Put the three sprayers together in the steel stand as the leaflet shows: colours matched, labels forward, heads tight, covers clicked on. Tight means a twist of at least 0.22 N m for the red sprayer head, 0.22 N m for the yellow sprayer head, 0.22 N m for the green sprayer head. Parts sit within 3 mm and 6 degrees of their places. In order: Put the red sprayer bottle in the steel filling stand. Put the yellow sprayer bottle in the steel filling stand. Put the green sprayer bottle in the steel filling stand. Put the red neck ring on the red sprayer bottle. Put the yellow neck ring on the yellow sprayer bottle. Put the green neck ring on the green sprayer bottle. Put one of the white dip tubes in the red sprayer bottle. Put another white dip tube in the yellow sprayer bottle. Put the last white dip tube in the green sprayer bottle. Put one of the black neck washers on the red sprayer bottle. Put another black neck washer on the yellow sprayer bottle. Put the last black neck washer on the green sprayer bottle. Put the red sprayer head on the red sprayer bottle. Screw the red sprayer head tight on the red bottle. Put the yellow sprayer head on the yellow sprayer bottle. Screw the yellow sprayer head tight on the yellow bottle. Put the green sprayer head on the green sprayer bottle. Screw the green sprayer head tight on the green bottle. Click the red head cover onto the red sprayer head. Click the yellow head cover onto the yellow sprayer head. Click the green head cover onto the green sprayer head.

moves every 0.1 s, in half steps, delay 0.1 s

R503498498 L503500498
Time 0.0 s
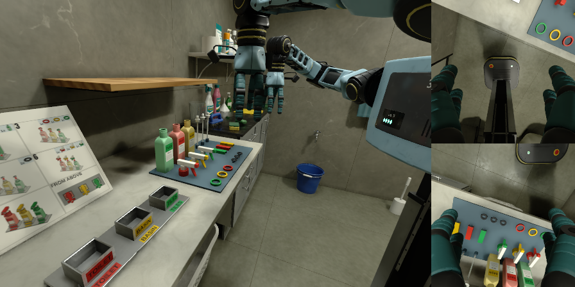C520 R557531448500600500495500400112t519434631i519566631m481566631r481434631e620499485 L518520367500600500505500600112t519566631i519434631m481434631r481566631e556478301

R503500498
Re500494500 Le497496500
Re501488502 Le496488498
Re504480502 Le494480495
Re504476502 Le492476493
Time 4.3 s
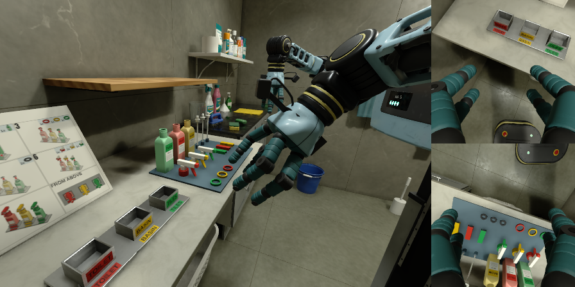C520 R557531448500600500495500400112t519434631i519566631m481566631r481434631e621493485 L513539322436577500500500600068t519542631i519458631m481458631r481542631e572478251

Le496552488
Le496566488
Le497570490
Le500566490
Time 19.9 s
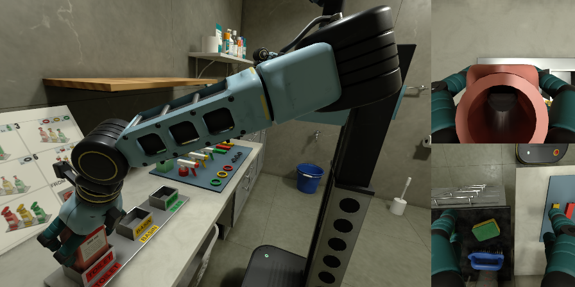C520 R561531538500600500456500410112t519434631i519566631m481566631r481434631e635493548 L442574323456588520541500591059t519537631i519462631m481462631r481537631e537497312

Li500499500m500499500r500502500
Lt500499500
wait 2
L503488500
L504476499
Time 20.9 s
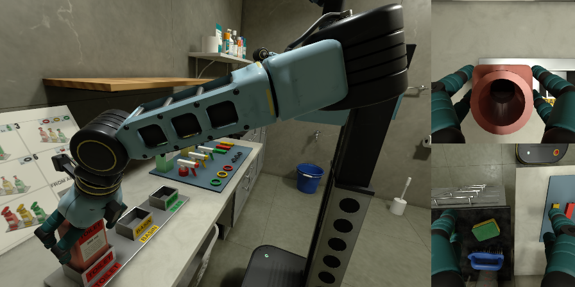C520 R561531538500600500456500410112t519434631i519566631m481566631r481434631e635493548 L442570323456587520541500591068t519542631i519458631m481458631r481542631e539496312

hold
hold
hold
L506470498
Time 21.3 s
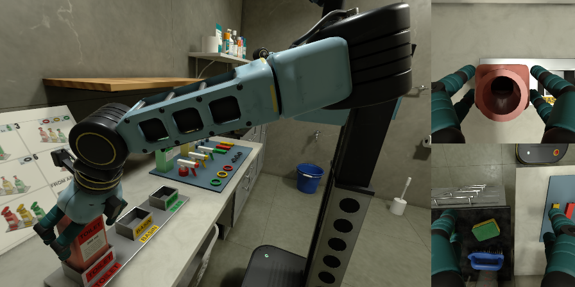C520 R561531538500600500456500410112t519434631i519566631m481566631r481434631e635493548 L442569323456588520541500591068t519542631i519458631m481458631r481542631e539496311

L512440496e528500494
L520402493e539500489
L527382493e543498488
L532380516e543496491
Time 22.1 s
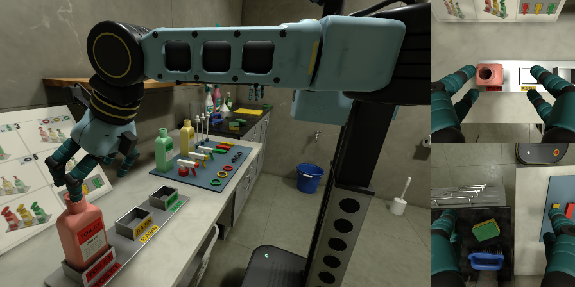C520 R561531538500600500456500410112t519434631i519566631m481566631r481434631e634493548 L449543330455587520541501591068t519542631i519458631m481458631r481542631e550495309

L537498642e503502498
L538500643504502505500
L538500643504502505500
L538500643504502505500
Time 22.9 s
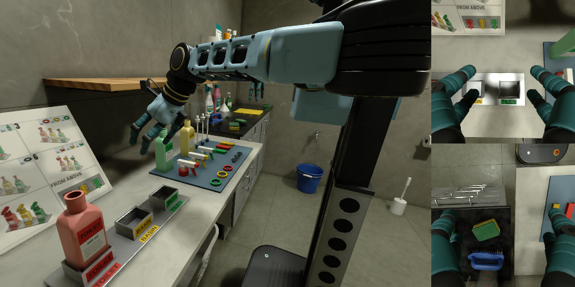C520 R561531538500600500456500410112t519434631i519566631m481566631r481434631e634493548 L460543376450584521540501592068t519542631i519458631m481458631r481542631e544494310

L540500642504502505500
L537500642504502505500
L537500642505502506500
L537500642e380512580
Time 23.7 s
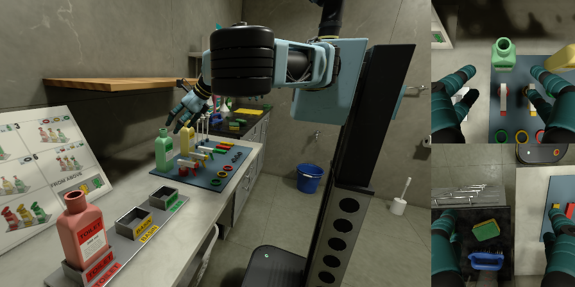C520 R561531538500600500456500410112t519434631i519566631m481566631r481434631e635493548 L471544422445580524540501591068t519542631i519458631m481458631r481542631e510497330

L540500642504500505500
L538500640504500505500
L538500636505500506500
L534500621
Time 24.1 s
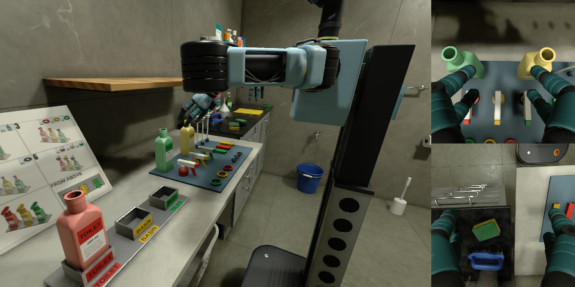C520 R561531539500600500456500410112t519434631i519566631m481566631r481434631e635493548 L477544445443578524540501592068t519542631i519458631m481458631r481542631e495498353

L529500598504502505500
L520500562
hold
hold
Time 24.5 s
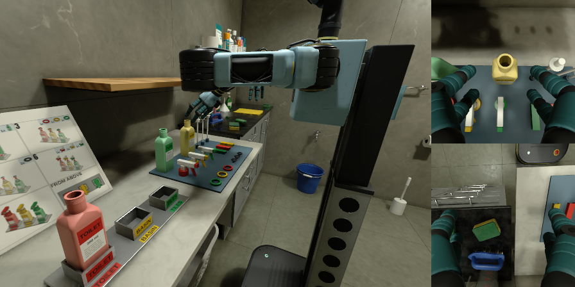C520 R561531539500600500456500410112t519434631i519566631m481566631r481434631e635494548 L481544461441577525540501592068t519542631i519458631m481458631r481542631e491500373

hold
hold
hold
hold
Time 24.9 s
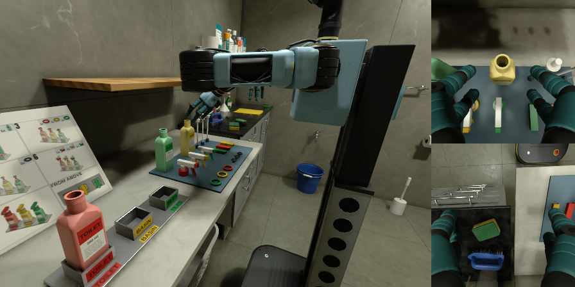C520 R561531539500600500456500410112t519434631i519566631m481566631r481434631e635494548 L481544461441577526541500591068t519542631i519458631m481458631r481542631e491500374

hold
L499500496
hold
hold
hold
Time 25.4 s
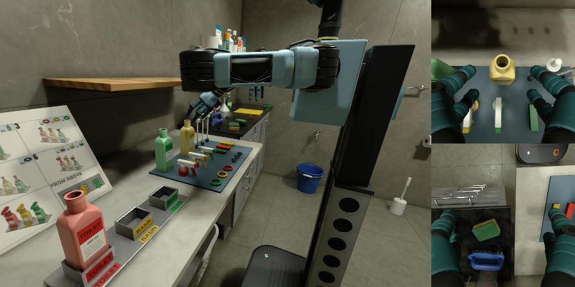C520 R561531539500600500456500410112t519434631i519566631m481566631r481434631e635494548 L481544461441577526541500591068t519542631i519458631m481458631r481542631e491500374

hold
L493518500
L484540502
L473568507
L465584510
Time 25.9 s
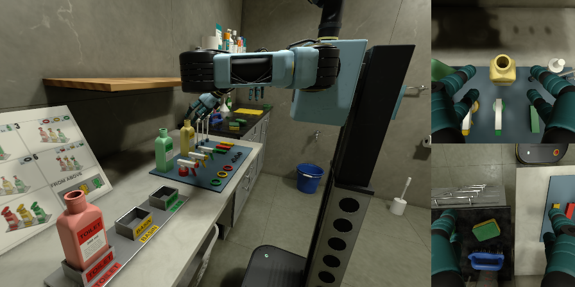C520 R561531539500600500456500410112t519434631i519566631m481566631r481434631e635494548 L480547462441577526541500591068t519542631i519458631m481458631r481542631e491501374

L462590513
L464586512
L471572508
L484556505
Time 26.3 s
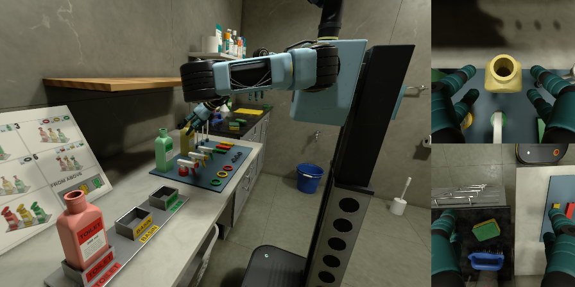C520 R561531539500600500456500410112t519434631i519566631m481566631r481434631e635494548 L474560464441577526540500591068t519542631i519458631m481458631r481542631e492507375

L493534500
hold
hold
hold
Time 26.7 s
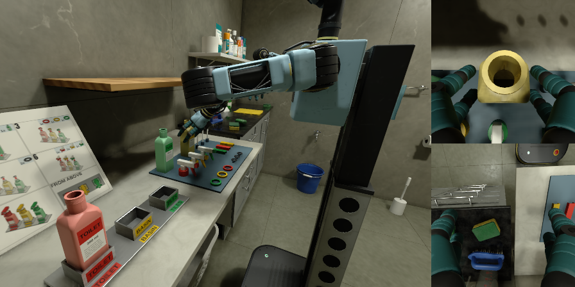C520 R561531539500600500456500410112t519434631i519566631m481566631r481434631e635494548 L472568465441577526541500591068t519542631i519458631m481458631r481542631e493510376

hold
Lt500495500i500506500m500505500r500495500
hold
Lt500495500m500505500r500495500
Lt500495500i500505500m500505500r500495500
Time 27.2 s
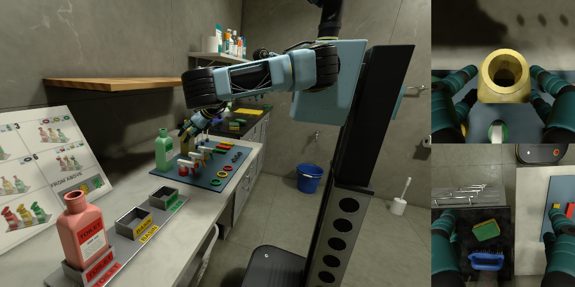C520 R561531539500600500456500410112t519434631i519566631m481566631r481434631e635494548 L472568465441577526541500591062t519539631i519461631m481461631r481539631e493510376

Lt500495500i500505500m500505500r500495500
Lt500495500i500505500m500505500r500495500
Lt500500501i500500501m500505500r500495500
Lt500498500i500504500m500504500r500496500
Lt500494499i500510499m500509499r500491499
Lt500489498i500516497m500515497r500485497
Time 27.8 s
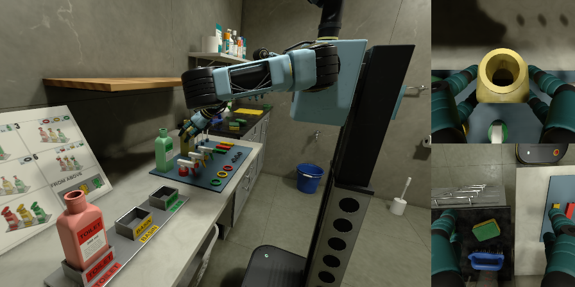C520 R561531539500600500456500410112t519434631i519566631m481566631r481434631e635494548 L472568465441577526541500591053t519534631i519466631m481466631r481534631e493510376

L500494497i500516497m500516497r500484497
L503470498
L508440494
L518406487e493456488
L531388478e494446485
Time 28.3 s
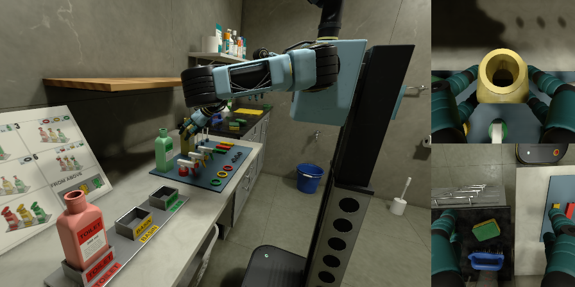C520 R561531539500600500456500410112t519434631i519566631m481566631r481434631e635494548 L472564465441577526541500591050t519533631i519467631m481467631r481533631e492509376

L556404454
L576432427
L570464396
L543482376
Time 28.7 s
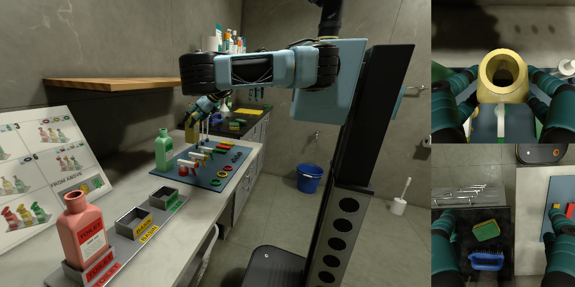C520 R561531539500600500456500410112t519434631i519566631m481566631r481434631e635493548 L480549459441576527541500591050t519533631i519467631m481467631r481533631e492502370

L496496369
L457502370
L431504375
L422504376
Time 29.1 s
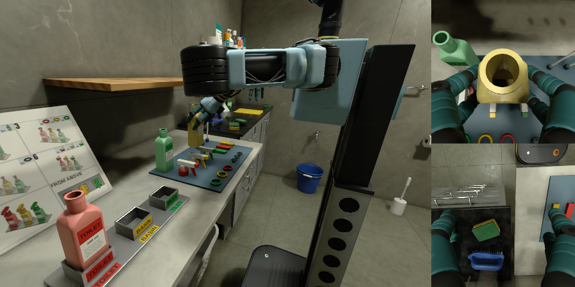C520 R561531539500600500456500410112t519434631i519566631m481566631r481434631e635493548 L482547440441576527541500591050t519533631i519467631m481467631r481533631e497500350

L424504372
L432502366
L447504360498498501500
L459504356
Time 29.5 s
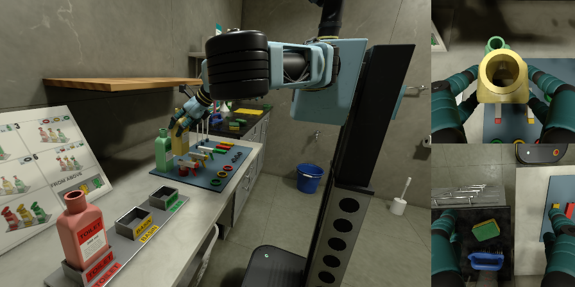C520 R561531539500600500456500410112t519434631i519566631m481566631r481434631e635493548 L469548419442577527541500591050t519533631i519467631m481467631r481533631e511498329

L472508354
L484510353e634482429
L494514353e635484444
L500514354e633486458
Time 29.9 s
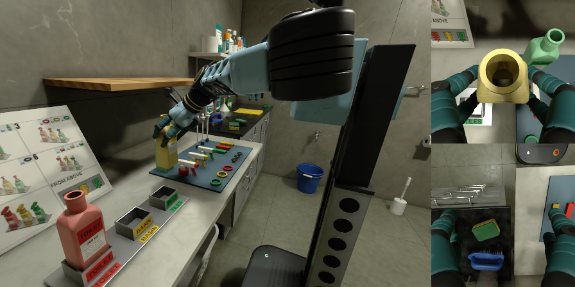C520 R561531538500600500456500410112t519434631i519566631m481566631r481434631e635493548 L464549396441577526541500591050t519533631i519467631m481467631r481533631e531495315

L489516357e612486473
L475518357
L462520360
L458518362
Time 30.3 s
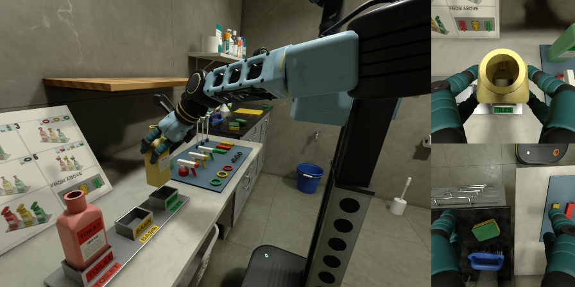C520 R561531538500600500456500410112t519434631i519566631m481566631r481434631e635493548 L462552373441577526541500591050t519533631i519467631m481467631r481533631e550493309

L463514378e522492499
L468510399e512500499
L482506434
hold
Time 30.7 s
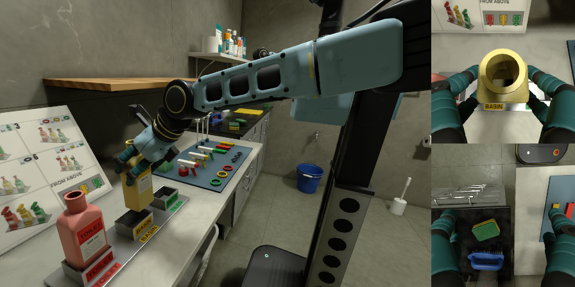C520 R561531538500600500456500410112t519434631i519566631m481566631r481434631e635493548 L455555353441577526541500591050t519533631i519467631m481467631r481533631e555491309

hold
hold
hold
hold
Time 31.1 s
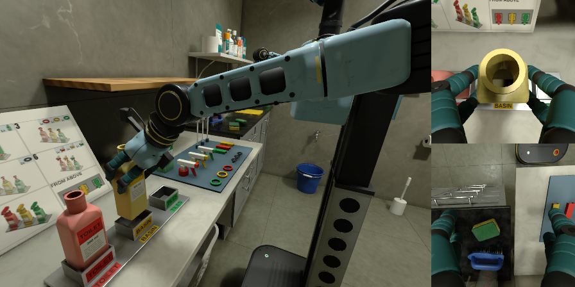C520 R561531538500600500456500410112t519434631i519566631m481566631r481434631e635493548 L454555348441577526540500592050t519533631i519467631m481467631r481533631e555491308

hold
hold
L504498502
hold
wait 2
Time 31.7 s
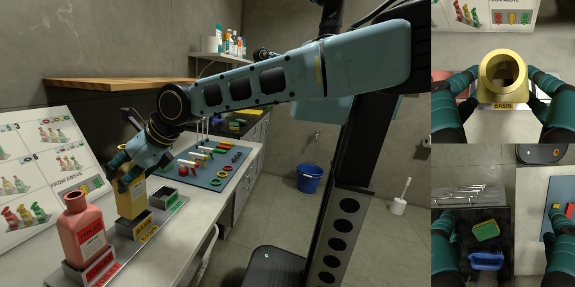C520 R561531538500600500456500410112t519434631i519566631m481566631r481434631e635493548 L454555348441577525540500592050t519533631i519467631m481467631r481533631e555491308

hold
L501510502
L501522502
L501530502498500501500
L502530499
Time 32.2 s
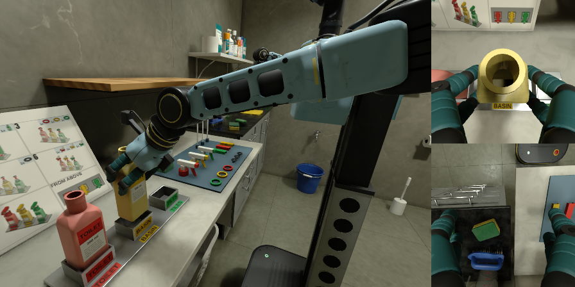C520 R561531538500600500456500410112t519434631i519566631m481566631r481434631e635493548 L454557349441577526540500592050t519533631i519467631m481467631r481533631e555491308

L503520500
L504510499
hold
hold
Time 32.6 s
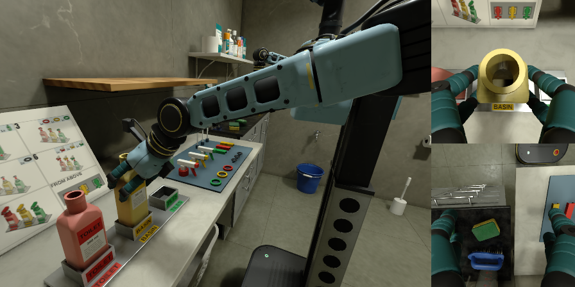C520 R561531538500600500456500410112t519434631i519566631m481566631r481434631e635493548 L454561349441577525540501592050t519533631i519467631m481467631r481533631e553491309

hold
L502516499
L500532500
L502540499
L503536500
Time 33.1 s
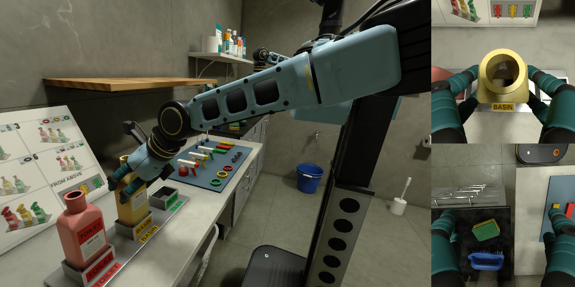C520 R561531538500600500456500410112t519434631i519566631m481566631r481434631e635493548 L454563349441577525540501592050t519533631i519467631m481467631r481533631e553491309

L504524499
L503512500
hold
hold
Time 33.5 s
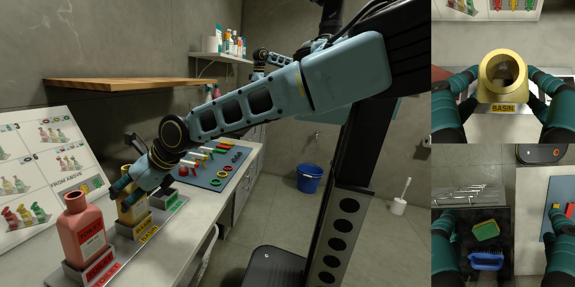C520 R561531538500600500456500410112t519434631i519566631m481566631r481434631e635493548 L454568349441577525540501592050t519533631i519467631m481467631r481533631e551492309

Lt500493499i500511498m500511498r500489498
Lt500498500i500504500m500504500r500496500
Lt500501500i500499500m500499500r500501500
Lt500503500i500497500m500497500r500503500
Lt500505500i500495500m500495500r500505500
Lt500509500i500492500m500492500r500509500
Lt500507500r500507500
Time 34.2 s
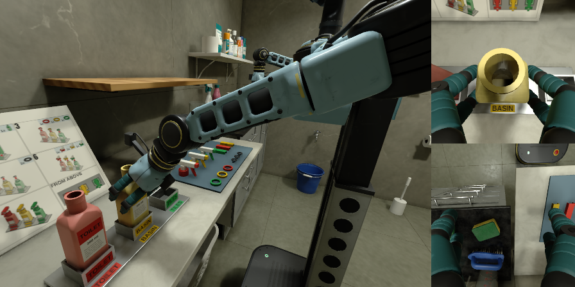C520 R561531538500600500456500410112t519434631i519566631m481566631r481434631e635493548 L454568349441577525540501592056t519536631i519464631m481464631r481536631e550492309

Lt500504500i500496500m500496500r500504500
Li500499500
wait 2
L508474497
L514448495e535498497
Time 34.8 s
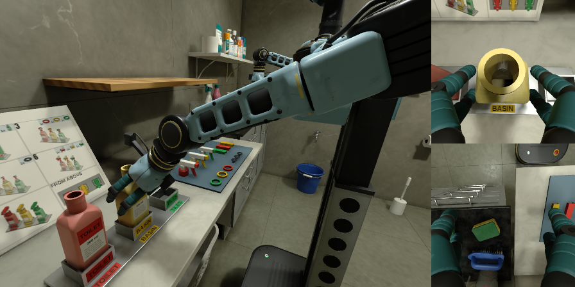C520 R561531538500600500456500410112t519434631i519566631m481566631r481434631e635493548 L454568349441577525540501592068t519542631i519458631m481458631r481542631e550492309

L521414492
L527392493
L529384506
L528392529
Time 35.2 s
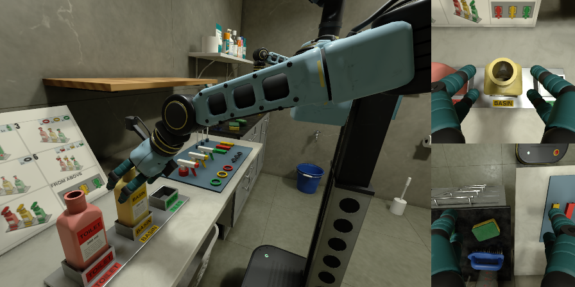C520 R561531538500600500456500410112t519434631i519566631m481566631r481434631e634493548 L457557348441577525540501592068t519542631i519458631m481458631r481542631e557491308

L523426565
L516460600e473504500
L511486623
L508498633
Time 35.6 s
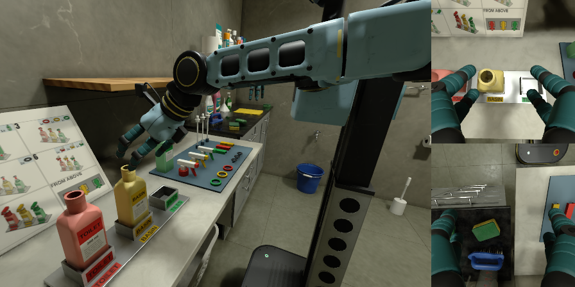C520 R561531538500600500456500410112t519434631i519566631m481566631r481434631e634493548 L461543356441577525540502592069t519542631i519458631m481458631r481542631e561489309

L508500633503500500500
L509502635
L509500635
L511500633
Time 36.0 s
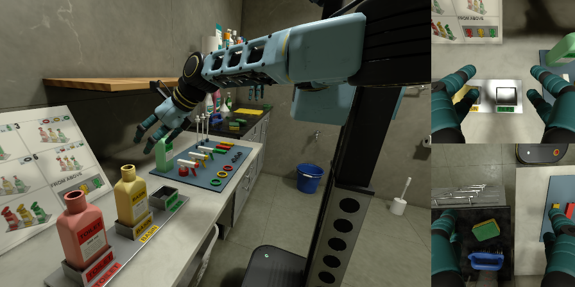C520 R561531538500600500456500410112t519434631i519566631m481566631r481434631e634493548 L461543377441577525540501592069t519542631i519458631m481458631r481542631e547491310

L511500633
L511502633
L511502633
L510502629502502499500
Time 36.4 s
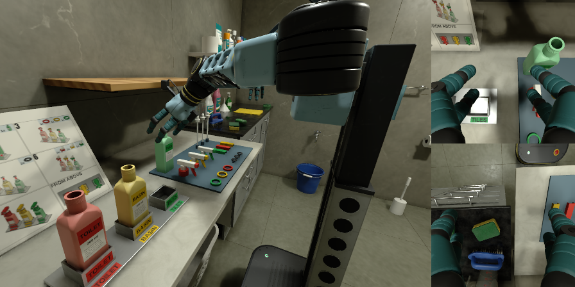C520 R561531538500600500456500410112t519434631i519566631m481566631r481434631e635493548 L463544399441577525540501592069t519542631i519458631m481458631r481542631e527495316

L509500615e401520582
L509498593
L507498557
L506498528501500502500
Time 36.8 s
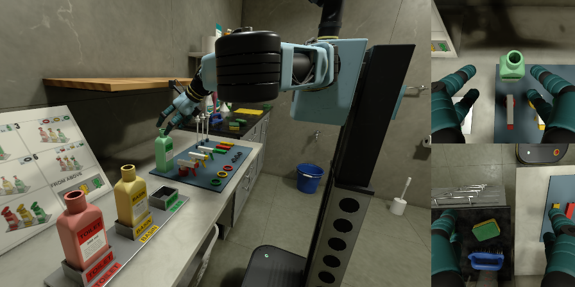C520 R561531539500600500456500410112t519434631i519566631m481566631r481434631e635493548 L464544419442577526540500591069t519542631i519458631m481458631r481542631e510499329

hold
hold
hold
hold
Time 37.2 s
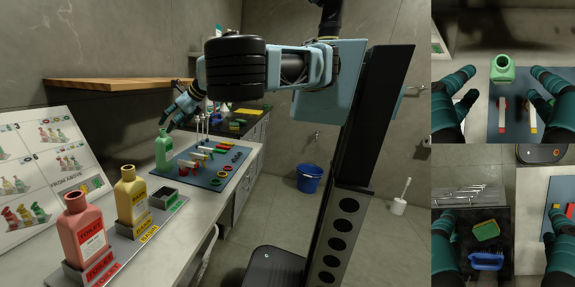C520 R561531539500600500456500410112t519434631i519566631m481566631r481434631e635493548 L464544422441577526540500592069t519542631i519458631m481458631r481542631e508499332

hold
hold
L499500496
hold
hold
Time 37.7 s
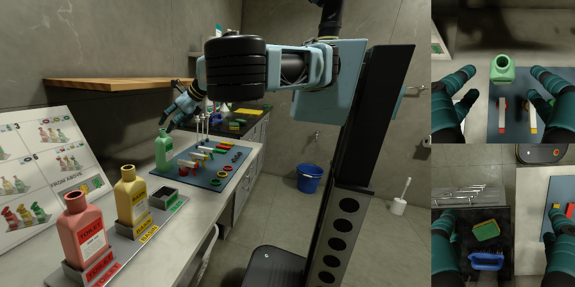C520 R561531539500600500456500410112t519434631i519566631m481566631r481434631e635493548 L464544422441577526540500591069t519542631i519458631m481458631r481542631e508499332

hold
hold
L494518502
L485540506
L475568511
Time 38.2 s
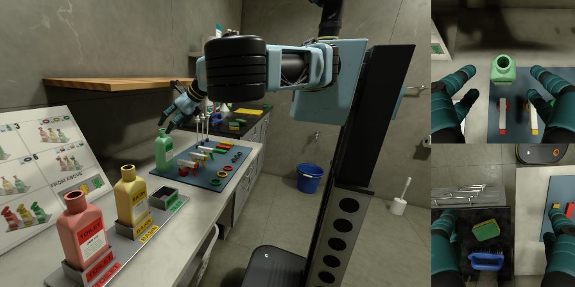C520 R561531539500600500456500410112t519434631i519566631m481566631r481434631e635493548 L463545422441577526540500591069t519542631i519458631m481458631r481542631e508500332

L468584514
L463590514
L463586514
L473574510
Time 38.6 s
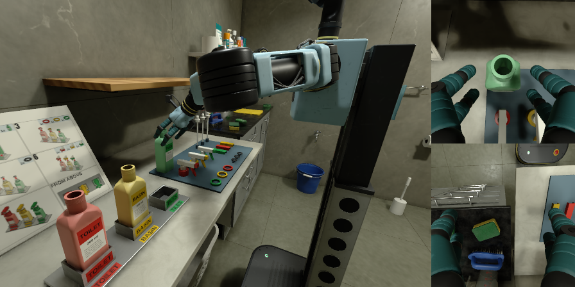C520 R561531539500600500456500410112t519434631i519566631m481566631r481434631e635493548 L458558425441577526540500592069t519542631i519458631m481458631r481542631e505504336

L485556506
L494534502
L500516500
hold
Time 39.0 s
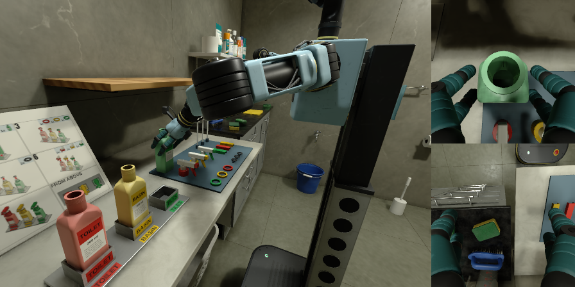C520 R561531539500600500456500410112t519434631i519566631m481566631r481434631e635493548 L455567426441577526540500591069t519542631i519458631m481458631r481542631e504507339

hold
hold
Lt500495500i500505500m500505500r500495500
hold
Lt500495500i500505500m500505500r500495500
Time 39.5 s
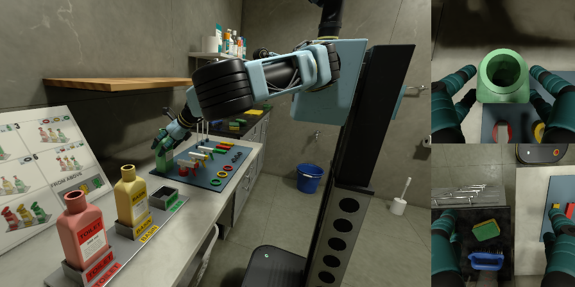C520 R561531539500600500456500410112t519434631i519566631m481566631r481434631e635493548 L455568426441577526540500591065t519540631i519459631m481460631r481540631e504508339

Lt500495500i500505500m500505500r500495500
Lt500495500i500505500m500505500r500495500
Lt500495500i500505500m500505500r500495500
Lt500499500i500505500m500501500r500495500
